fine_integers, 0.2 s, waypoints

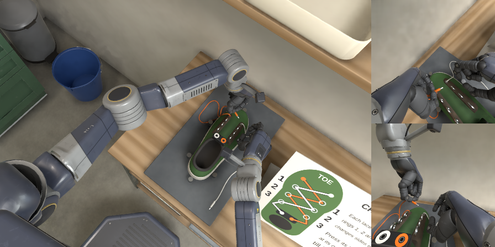R 616 -55 105, 41 49 -77, 91 -19 37, 5, tips 18 33 107, 18 61 108, 7 43 74, -10 40 66, -21 39 60. L 646 18 113, -43 -5 -90, -87 27 40, 0, tips 18 -37 106, 19 -53 108, 7 -45 63, -10 -43 56, -22 -42 51. Base. Camera 197 -62 1011, 32 18 -93, 62 -78 6
61628,-5451,10531,-21191,-19443,-10262,469,1770,3270,10683,1836,6141,10798,660,4338,7436,-1023,4015,6627,-2132,3892,5985,64563,1830,11319,16631,-21721,-3151,0,1758,-3702,10622,1896,-5265,10800,689,-4540,6270,-1006,-4311,5565,-2183,-4152,5059,0,0,0

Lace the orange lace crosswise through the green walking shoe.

61642,-5094,9458,-21173,-19440,-10277,445,1763,3221,10638,1836,6139,10792,660,4342,7451,-1029,4000,6617,-2139,3942,5940,63620,1230,9839,16389,-21949,-3351,0,1828,-4105,10376,1949,-4870,10582,688,-4503,6308,-1020,-4339,5550,-2123,-4110,5100,-1,-7,-1
